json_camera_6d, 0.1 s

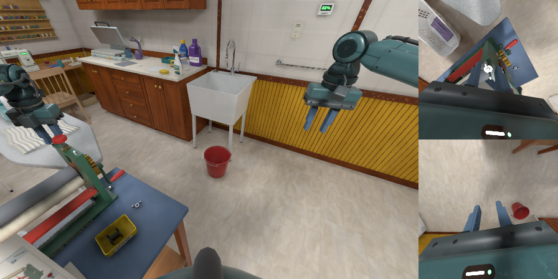R 316 -38 486, -1 79 62, -97 -17 20, 34. L -524 0 554, 0 79 62, 99 -10 12, 30. Base. Camera 624, 0 -79 -62
{"right": {"position": [0.316, -0.038, 0.486], "rotation": [-0.258, 0.593, -0.763, -0.966, -0.166, 0.198], "gripper": 0.034}, "left": {"position": [-0.524, 0.000, 0.554], "rotation": [-0.156, -0.612, 0.776, 0.988, -0.096, 0.124], "gripper": 0.030}, "base": [0.000, 0.000, 0.000]}

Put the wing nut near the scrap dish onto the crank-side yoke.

{"right": {"position": [0.316, -0.038, 0.486], "rotation": [-0.258, 0.593, -0.763, -0.966, -0.166, 0.198], "gripper": 0.034}, "left": {"position": [-0.524, -0.010, 0.546], "rotation": [-0.158, -0.611, 0.775, 0.987, -0.095, 0.127], "gripper": 0.030}, "base": [0.000, 0.000, 0.000]}
